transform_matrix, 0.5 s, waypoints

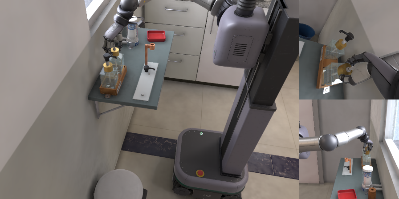R 543 60 135, -2 1 -100, 69 73 0, 30, tips 13 18 104, 21 60 106, 5 61 105, -9 36 47. Base. Camera 249 934 742, 11 -70 -70, -99 -17 1
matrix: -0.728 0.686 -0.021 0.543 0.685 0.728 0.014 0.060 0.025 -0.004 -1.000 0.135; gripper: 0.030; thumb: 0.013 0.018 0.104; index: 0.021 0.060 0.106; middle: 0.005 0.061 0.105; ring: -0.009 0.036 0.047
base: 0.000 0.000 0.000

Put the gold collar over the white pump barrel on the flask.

matrix: -0.188 0.982 -0.026 0.543 0.982 0.188 0.013 0.060 0.017 -0.023 -1.000 0.133; gripper: 0.015; thumb: 0.014 0.032 0.101; index: 0.020 0.054 0.104; middle: 0.004 0.055 0.104; ring: -0.009 0.036 0.046
